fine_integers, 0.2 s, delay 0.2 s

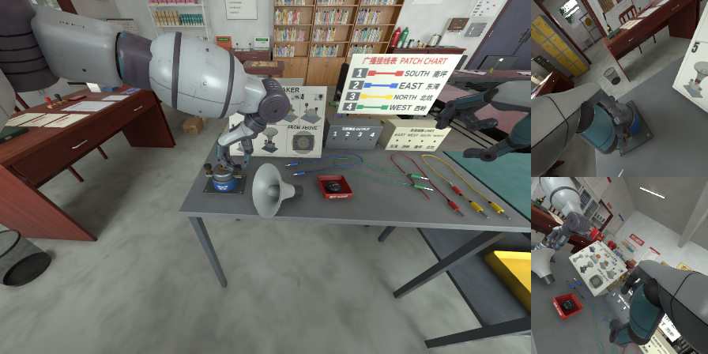R 661 -358 1076, 41 19 -89, 69 57 44, 38, tips 22 18 144, 22 98 145, 9 54 93. L 727 177 898, 0 -1 -100, 7 -100 1, 22, tips 22 -37 153, 30 -81 154, 5 -78 155. Base. Camera 252 11 1273, 74 11 -66, 14 -99 0
66060,-35845,107576,12218,25149,5169,3776,2170,1798,14384,2228,9809,14495,869,5419,9281,72735,17664,89825,31271,1051,52,2196,2160,-3696,15338,2982,-8051,15439,544,-7813,15480,0,0,0

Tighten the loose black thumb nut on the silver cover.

66066,-35739,107588,12207,25150,5178,3784,2159,1872,14382,2181,9842,14496,870,5421,9292,72713,17766,89819,31216,3793,-233,253,2343,-5434,14916,2996,-6936,15211,634,-7019,15239,2,14,5
